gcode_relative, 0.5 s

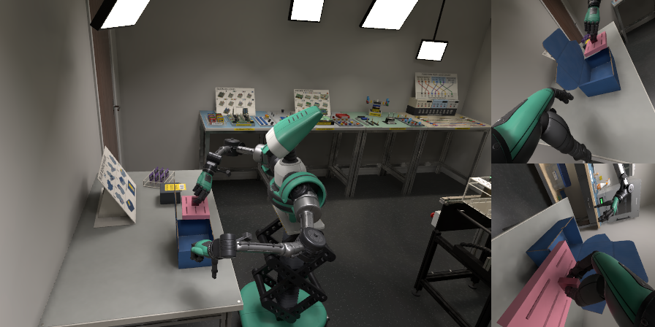R 490 -19 1010, 54 1 -84, -2 100 0, 8, tips 15 35 124, 22 58 126, 5 58 125, -10 43 56, -22 42 51. L 491 458 1023, 9 -18 -98, -48 85 -20, 96, tips 15 12 123, 23 -106 124, 6 -106 125, -10 -40 66, -21 -39 60. Base. Camera 590 1448 1845, -20 -90 -40, -98 19 7

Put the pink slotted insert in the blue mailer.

T1 G91 G1 X1.0 Y130.5 Z-3.1 A0.4 B-0.1 C0.0 S0.0
